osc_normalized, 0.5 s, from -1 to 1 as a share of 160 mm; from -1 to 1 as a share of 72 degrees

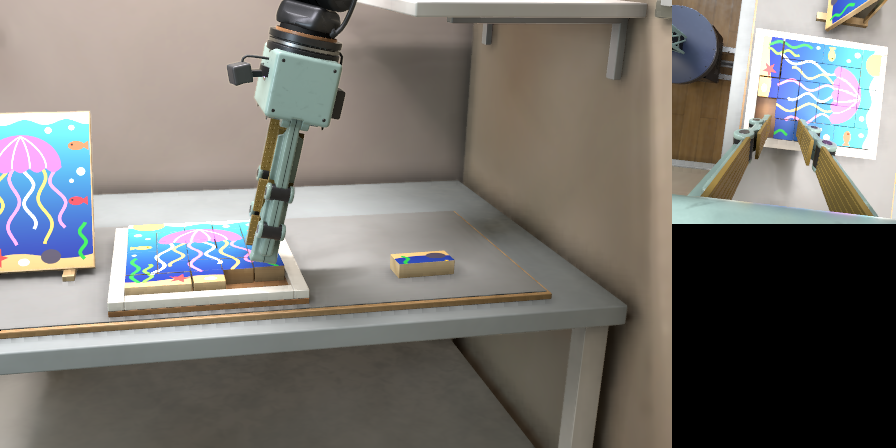R 712 -372 816, 0 21 -98, 100 0 0, 50. Base. Camera -298 -250 1164, 93 -20 -31, -20 -98 2

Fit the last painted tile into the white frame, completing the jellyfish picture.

[-0.237, -0.199, 0.221, 0.055, -0.058, -0.393, -0.06, 0.000, 0.000, 0.000]
